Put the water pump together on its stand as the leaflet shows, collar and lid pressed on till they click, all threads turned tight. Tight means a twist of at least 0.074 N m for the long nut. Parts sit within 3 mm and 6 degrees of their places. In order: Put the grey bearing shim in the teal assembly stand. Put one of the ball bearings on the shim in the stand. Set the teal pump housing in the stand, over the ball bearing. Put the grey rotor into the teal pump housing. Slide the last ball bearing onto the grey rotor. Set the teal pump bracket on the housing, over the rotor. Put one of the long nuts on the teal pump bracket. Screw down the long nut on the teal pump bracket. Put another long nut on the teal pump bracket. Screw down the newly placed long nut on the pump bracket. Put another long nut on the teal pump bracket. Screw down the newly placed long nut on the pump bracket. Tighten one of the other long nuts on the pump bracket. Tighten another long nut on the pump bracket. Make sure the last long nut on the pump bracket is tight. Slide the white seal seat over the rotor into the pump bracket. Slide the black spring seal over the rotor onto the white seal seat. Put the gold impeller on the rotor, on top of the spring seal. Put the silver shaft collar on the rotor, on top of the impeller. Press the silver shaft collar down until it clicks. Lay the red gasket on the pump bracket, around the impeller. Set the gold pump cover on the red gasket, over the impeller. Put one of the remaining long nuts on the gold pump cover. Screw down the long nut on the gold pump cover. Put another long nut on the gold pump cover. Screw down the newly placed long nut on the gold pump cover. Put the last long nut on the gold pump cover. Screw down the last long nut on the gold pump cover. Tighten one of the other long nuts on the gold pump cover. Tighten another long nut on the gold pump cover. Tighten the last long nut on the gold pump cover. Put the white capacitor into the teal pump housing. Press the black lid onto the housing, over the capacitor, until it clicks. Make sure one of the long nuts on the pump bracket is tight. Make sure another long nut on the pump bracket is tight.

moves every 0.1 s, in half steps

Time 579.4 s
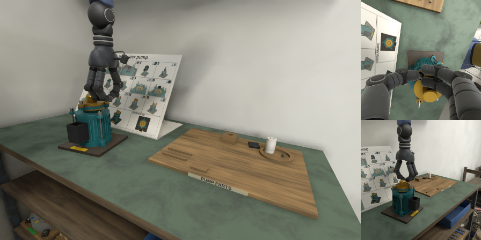C517 R437532402499600500468500405002t500485659i515509659m485511660e523408349

R497498497501494498500t500498500i500502500m500502500
R496500499501474498500t500497500i500504500m500503500e491490508
R493500502500450500500t500496500i500505500m500505500
R490498505500432500500t500496499i500506500
R489498507500422500500t500498499i500505501m500503500
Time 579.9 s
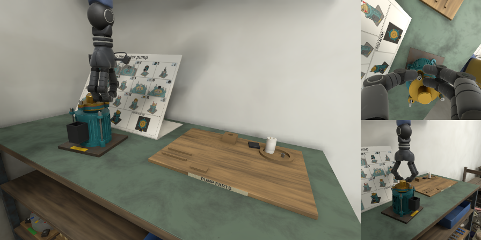C517 R436532402500600500502500400012t500480659i515514659m485516660e521405351

R492500506500432500500t500500499m500502500
R494500500500450500500t500501500e494488507
R491498487500472500500
R490496478t500501500
R498498487
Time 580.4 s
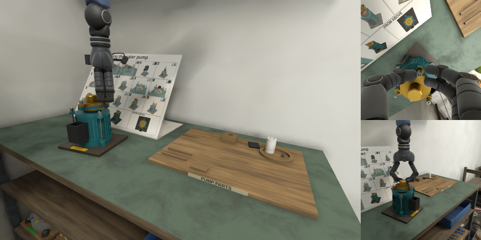C517 R434532401500600500540500408015t500480659i515517660m485517660e519402352

R510498503
R521498506
R526498497t500502499
R524498484t500503499
R520498483
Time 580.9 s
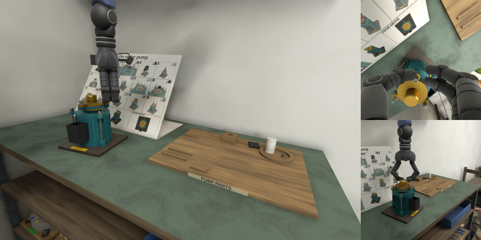C517 R440533401500600500540500408015t500480659i515517660m485517660e523402349

R505496526
R492496569t500502499e467500528
R488498549t500499500
R490500499
R485498475
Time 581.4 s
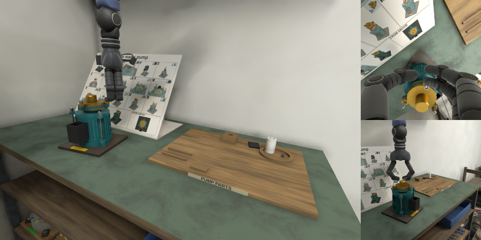C517 R440533408500600499540499408014t500482658i515517660m485519660e519401352

R478496477m500498500
R469496491
R469496499m500496499
R477498481
R489498459m500495498
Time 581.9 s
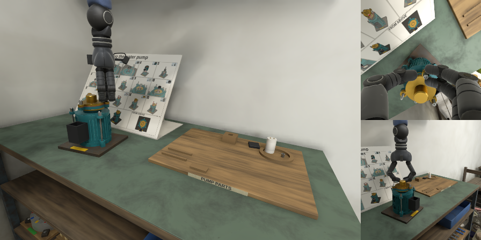C517 R434532404500600500540500408014t500481659i515517660m485518661e517402353

R505498470m500498499
R514496496m500501500
R522496504
R523498499
R523498486t500502499e522498483
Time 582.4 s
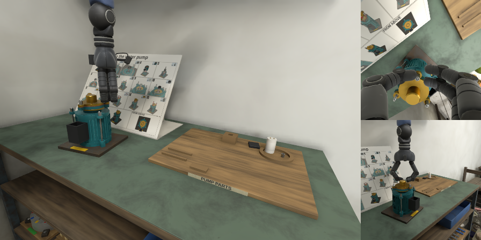C517 R438532402500600500540500408015t500479659i515517660m485517660e521402350

R520498483t500503499e519494485
R507498525
R494498569
R488496549t500499500
R488498499t500499500
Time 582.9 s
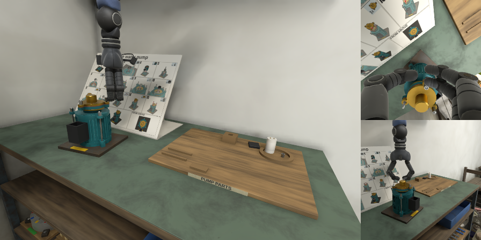C517 R440533409500600499540499408013t500482658i515517660m485518660e519402352

R485496475
R476496476m500499500
R469496491
R470498502m500496499
R483498493m500495498
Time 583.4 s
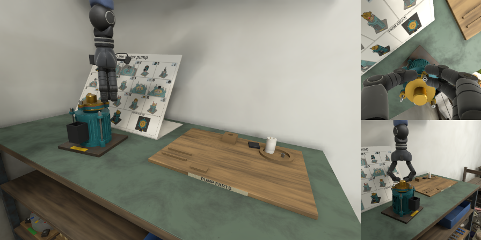C517 R435532406500600500540500408015t500481658i515517660m485521662e517402354

R497498480m500494498
R503498482m500496498
R501496490m500499500
Rm500501500
hold
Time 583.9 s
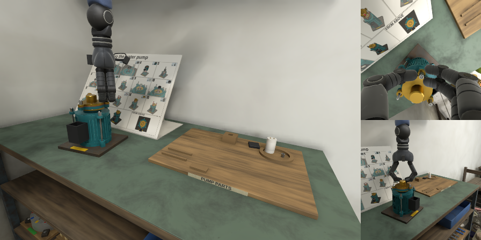C517 R435532403500600500540500408013t500481659i515517660m485516660e519402352

hold
Rm500501500
R495498490
R490498478
R492498479
